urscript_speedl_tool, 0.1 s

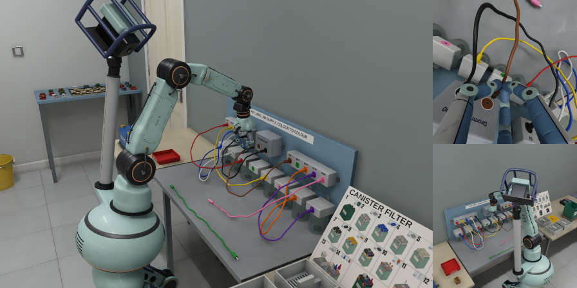R 137 634 1573, 11 99 7, -50 0 86, 0, tips 0 -14 146, 3 2 147, -6 3 143. Base. Camera 871, 0 37 93, 100 0 0

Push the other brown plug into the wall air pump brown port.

speedl(in_tool([-0.022, -0.001, 0.000, 0.00, 0.00, 0.04]), a=5)
rq_move(226)
set_thumb([0.000, 0.000, 0.000])
set_index([0.000, 0.000, 0.000])
set_middle([0.000, 0.000, 0.000])
set_base([0.000, 0.000, 0.00])
